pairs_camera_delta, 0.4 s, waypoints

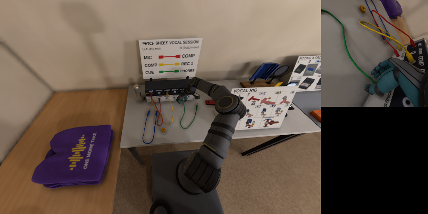R 178 -43 867, 25 42 87, -96 22 16, 29, tips 13 19 104, 17 60 105, 3 60 105. Base. Head -5 52. Camera 701, 0 -61 -79

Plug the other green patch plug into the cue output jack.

position x=+16 y=-12 z=-33 rotation rx=+1.0 ry=+0.2 rz=+4.3 grip=+1 thumb thumb_x=+0 thumb_y=+0 thumb_z=+0 index index_x=+0 index_y=+1 index_z=+0 middle middle_x=+0 middle_y=+0 middle_z=+0
